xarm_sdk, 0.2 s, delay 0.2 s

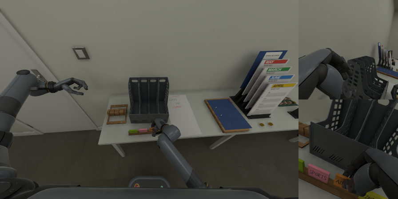R 459 -26 68, 4 34 -94, 99 8 7, 1, tips 16 39 123, 24 56 125, 6 56 124, -13 40 62. L 569 406 331, -16 -80 -57, -81 44 -39, 22, tips 16 -27 123, 25 -66 124, 6 -66 125, -13 -40 66. Base. Head 1 48. Camera 129 1 742, 67 1 -74, 1 -100 0
right.set_servo_cartesian([458.9, -26.1, 68.2, 175.4, -19.8, 96.2])
right.set_gripper_position(5)
right.move_thumb(16.4, 38.7, 123.2)
right.move_index(24.3, 55.7, 124.7)
right.move_middle(5.6, 55.8, 123.8)
right.move_ring(-13.2, 40.2, 62.5)
left.set_servo_cartesian([569.5, 406.5, 331.0, -145.8, -46.2, -144.3])
left.set_gripper_position(195)
left.move_thumb(16.4, -27.4, 123.4)
left.move_index(25.2, -65.9, 124.5)
left.move_middle(5.6, -66.0, 124.7)
left.move_ring(-13.1, -39.9, 66.4)
base.move(0.0, 0.0, 0.0)
head.move(0.6, 47.9)

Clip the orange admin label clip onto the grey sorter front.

right.set_servo_cartesian([464.6, 6.4, 131.5, 175.5, -18.4, 95.1])
right.set_gripper_position(0)
right.move_thumb(21.5, 69.2, 108.0)
right.move_index(23.3, 38.8, 116.9)
right.move_middle(5.6, 42.1, 116.3)
right.move_ring(-13.2, 40.7, 58.0)
left.set_servo_cartesian([569.5, 406.2, 331.1, -145.8, -46.2, -144.3])
left.set_gripper_position(197)
left.move_thumb(16.5, -27.3, 123.4)
left.move_index(25.0, -65.9, 124.5)
left.move_middle(5.6, -66.3, 124.9)
left.move_ring(-13.3, -39.9, 66.5)
